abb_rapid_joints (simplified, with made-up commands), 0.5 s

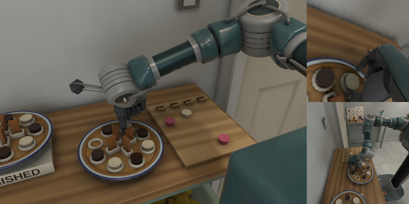R joints 98 7 -111 91 -118 87 -63, 573 63 60, 3 -2 -100, 87 -49 3, 27, tips 15 18 124, 15 76 125, 7 44 74, -10 41 66, -21 40 59. Torso joints 674. Base. Camera 0 232 528, 76 -33 -56, -40 -92 0
MoveAbsJ [98.3,7.1,-110.6,90.7,-117.7,87.3,-62.5], v10, fine, tool0;
g_MoveTo 27.2;
Set_thumb [14.9,17.7,124.5];
Set_index [14.8,76.1,125.2];
Set_middle [6.7,43.7,73.6];
Set_ring [-10.0,40.7,66.1];
Set_little [-21.2,39.7,58.9];
Set_torso [673.9];
Set_base [0.0,0.0,0.0];

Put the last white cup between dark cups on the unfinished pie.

MoveAbsJ [103.8,16.0,-109.9,96.4,-114.3,89.1,-69.4], v200, fine, tool0;
g_MoveTo 32.1;
Set_thumb [14.9,14.3,124.5];
Set_index [14.8,79.2,125.1];
Set_middle [6.6,43.6,72.9];
Set_ring [-10.0,40.7,65.8];
Set_little [-21.1,39.2,59.4];
